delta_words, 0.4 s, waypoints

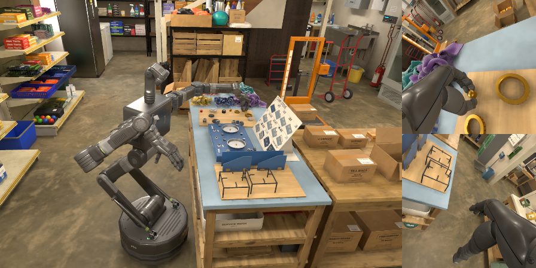R -118 719 1006, 0 100 0, 97 0 -26, 96, tips 15 -12 123, 21 106 124, 4 106 125, -13 107 122, -28 104 102. L 388 934 2093, 0 100 0, -81 0 -58, 18, tips 15 -30 124, 24 -62 125, 6 -64 125, -10 -40 66, -22 -39 60. Base. Camera 962, 2 49 87, 100 -3 0

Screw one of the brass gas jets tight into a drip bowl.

R right 0 L down 2 close 18t501490497i499507498m500506498r500500498l501500498 B500500500
